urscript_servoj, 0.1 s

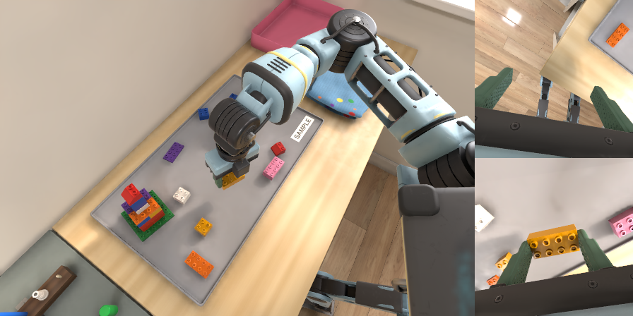R joints 133 54 -102 115 -86 84 -76, 475 -251 859, 1 1 -100, -69 -73 -1, 62. L joints 143 37 -84 115 -66 100 -99, 416 133 1024, 0 0 -100, 0 -100 0, 110. Torso joints 330. Base. Camera 415 27 1431, 9 -50 -86, -97 -24 4
servoj([2.3240, 0.9356, -1.7878, 2.0012, -1.4963, 1.4584, -1.3343]) # right
rq_move(110) # right
servoj([2.5042, 0.6374, -1.4576, 1.9992, -1.1558, 1.7408, -1.7263]) # left
rq_move(0) # left
set_torso([0.330])
set_base([0.000, 0.000, 0.0000])

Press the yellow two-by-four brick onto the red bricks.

servoj([2.3478, 1.0410, -1.7965, 1.9474, -1.4915, 1.4939, -1.2482]) # right
rq_move(133) # right
servoj([2.5054, 0.6373, -1.4568, 1.9979, -1.1546, 1.7423, -1.7271]) # left
